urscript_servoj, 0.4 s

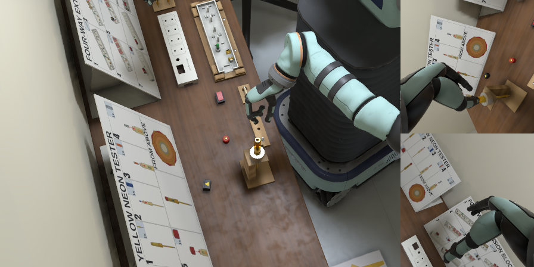R joints 122 74 -87 109 -119 89 -143, 518 -181 1167, 0 0 -100, 100 0 0, 81, tips 13 -10 103, 18 89 104, 3 90 105. L joints 86 58 -71 126 81 -108 87, 487 139 993, 19 41 -89, -90 44 1, 7, tips 13 -26 105, 13 -53 105, 5 -37 62. Torso joints 232. Base. Camera 922 689 2380, -19 -39 -90, -82 56 -7
servoj([2.1349, 1.2898, -1.5212, 1.9015, -2.0714, 1.5523, -2.4891]) # right
rq_move(0) # right
set_thumb([0.013, -0.010, 0.103]) # right
set_index([0.018, 0.089, 0.104]) # right
set_middle([0.003, 0.090, 0.105]) # right
servoj([1.5078, 1.0091, -1.2451, 2.2046, 1.4207, -1.8839, 1.5256]) # left
rq_move(234) # left
set_thumb([0.013, -0.026, 0.105]) # left
set_index([0.013, -0.053, 0.105]) # left
set_middle([0.005, -0.037, 0.062]) # left
set_torso([0.232])
set_base([0.000, 0.000, 0.0000])

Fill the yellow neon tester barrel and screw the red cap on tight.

servoj([2.1351, 1.2907, -1.5209, 1.9023, -2.0712, 1.5522, -2.4890]) # right
servoj([1.3408, 0.8716, -1.3749, 2.1943, 1.1500, -1.8998, 1.6593]) # left
rq_move(235) # left
set_thumb([0.013, -0.025, 0.105]) # left
set_index([0.013, -0.052, 0.105]) # left
set_base([0.000, 0.000, 0.0005])
